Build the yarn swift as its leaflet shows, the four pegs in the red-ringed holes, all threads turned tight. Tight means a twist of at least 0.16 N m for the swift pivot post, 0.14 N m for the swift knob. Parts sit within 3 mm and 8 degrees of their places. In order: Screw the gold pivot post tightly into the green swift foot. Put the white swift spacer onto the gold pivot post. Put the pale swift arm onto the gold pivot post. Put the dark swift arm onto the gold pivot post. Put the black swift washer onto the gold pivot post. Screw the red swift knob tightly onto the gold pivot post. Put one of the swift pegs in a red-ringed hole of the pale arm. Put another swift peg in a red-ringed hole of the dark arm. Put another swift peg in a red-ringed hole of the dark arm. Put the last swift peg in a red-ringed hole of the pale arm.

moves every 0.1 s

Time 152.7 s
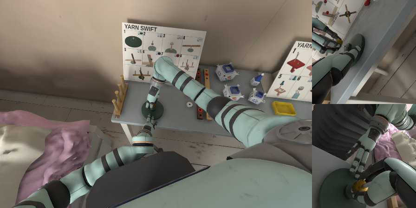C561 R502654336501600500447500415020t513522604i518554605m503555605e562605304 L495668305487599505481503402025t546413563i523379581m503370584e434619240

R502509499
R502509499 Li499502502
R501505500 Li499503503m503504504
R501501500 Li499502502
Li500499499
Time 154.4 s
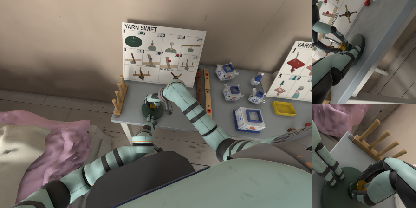C561 R502657335501600499411501546019t514523604i519553605m504556605e570621272 L495668305487599505481503402025t546413563i522380581m504370585e434619241

R501501500501547500500e492505480 Lm503506506
R501501500501545500500e494503490 Li501500500m503505506
R501500500501538501500e490502495 Li500500501m503506506
R501500500501530501500t501514496i499491497m500494498e487502498
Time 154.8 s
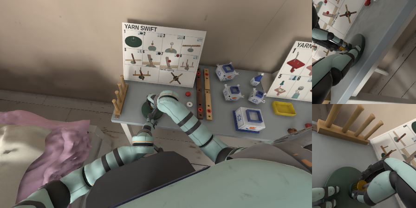C560 R501657336500600499450500587019t514523604i519553605m504556605e567623265 L496668305487599505481503402025t546413563i523379581m504370585e434619241

R502500499500516500500t500505499i499497499m500498499e492500504
R502500499t500499500i500501500m500501500 Lm502506506
Ri500501500m500501500e499499507
Rt501498500i500501500m500501500
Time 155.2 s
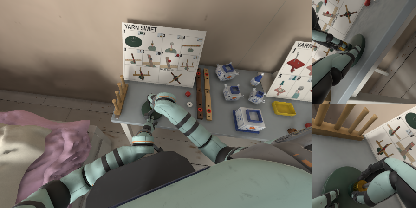C561 R501657336500600500462500593023t514521604i519556606m504558605e567623265 L496668305487599505481503402025t546413563i522379581m504371585e434619241

Rt500498500i500502500m500502500
Rt500494500i500507500m500505500
Rt499494500i499509500m500507500
Rm500504500
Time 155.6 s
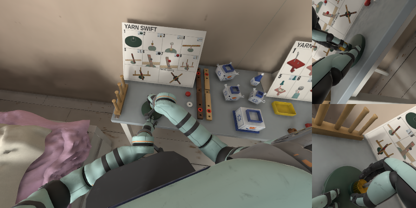C561 R501657336500600499462500593035t513516604i518563606m504564605e567623265 L495668305487599505481503402025t546413563i522379581m504371585e434619241

Ri499503500
R501500500500496500500 Lm503506506
R502500500500485500500i500499500
R502500500500472500500
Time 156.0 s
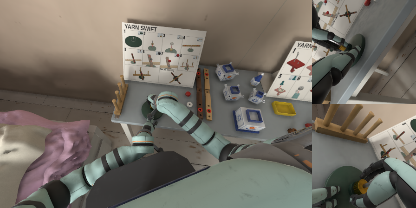C561 R501657336500600499453501588038t513515604i518565606m504564605e571622268 L496668305487599505481503402025t546413563i522379581m504371585e435619241

R503499501500458500500 Li500499499
R503499501500449501500 Lm503506507
R503499501499447501500 Li500501500
R504499502499447501500e506467553 Li500501501
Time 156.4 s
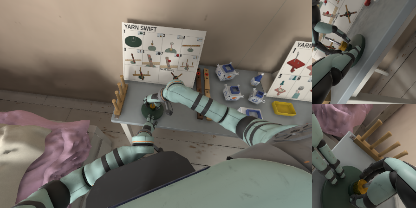C561 R502658336501600501403501526037t513514604i518564606m504564605e586610288 L495668305487599505481503402025t546413563i522380581m504371586e434619240

R503499502499446501500e489474545
R502498502499446501500 Lm503506506
R502498501499446501500
R501498501499446500500
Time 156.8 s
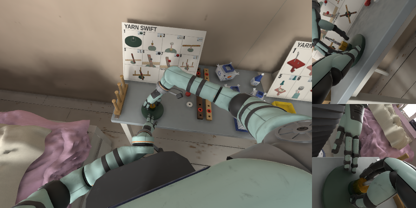C561 R502658336500600501416501446037t513514604i518564606m504564605e580600304 L495668305487599506481503402025t546413563i522379581m504371586e434619240

R500498501499446500500
R500498501499446500500
R500498500500445500500
R501498500500445500500
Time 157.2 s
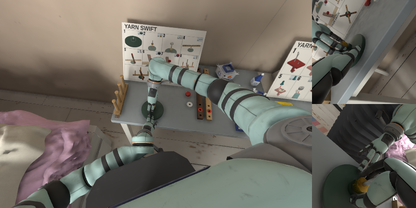C561 R502658336499600500483500401037t513514604i518564606m504564605e561594314 L495668305487599506481503402025t546413563i522379581m504371586e434619240

R501498500500446499500
R500498500500450499500t500501500i500499500
R501498500501460499500t500507499i500495499m500498499
R501498499501473499500t500501500i500499500m499500500
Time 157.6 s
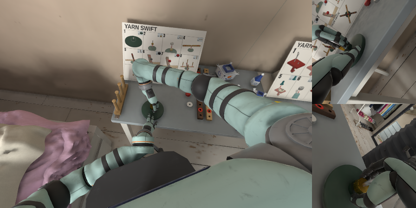C561 R502657337499600500544500410035t513516604i518562605m504564605e547591316 L496668305487599506481503402025t546413563i522379581m504371585e435619240

R501499499500487499500t500507499i500495499m500497500 Lm502506506
R501499499500497500500t501513497i500491498m500495499
Rt501517496i499488497m500493498
Rt500509498i499492498m500496499
Rm500498500
